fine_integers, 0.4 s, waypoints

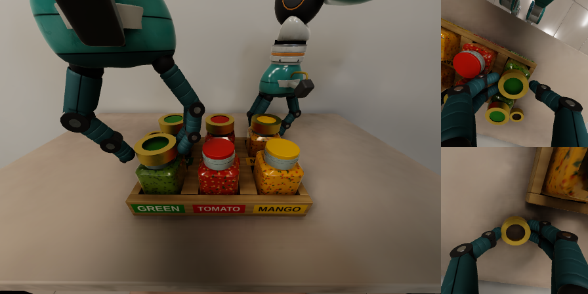R 517 -125 18, 0 -1 -100, -23 97 0, 40, tips 0 -28 145, 12 28 146, -12 29 146. L 348 81 93, 2 -1 -100, -36 93 -2, 49, tips 0 33 145, 12 -33 146, -12 -34 146. Base. Head 0 35. Camera 196 0 194, 82 0 -57, 0 -100 0
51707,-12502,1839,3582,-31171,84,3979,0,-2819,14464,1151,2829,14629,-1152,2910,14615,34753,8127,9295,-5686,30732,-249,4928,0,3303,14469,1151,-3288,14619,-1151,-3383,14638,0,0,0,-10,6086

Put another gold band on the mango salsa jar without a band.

51693,-12500,1840,3581,-31170,83,2528,0,428,13067,1152,154,13734,-1152,283,13737,34834,7969,9571,-18337,25244,-89,5408,0,3588,14469,1151,-3511,14621,-1151,-3486,14641,-2,1,0,-12,6078
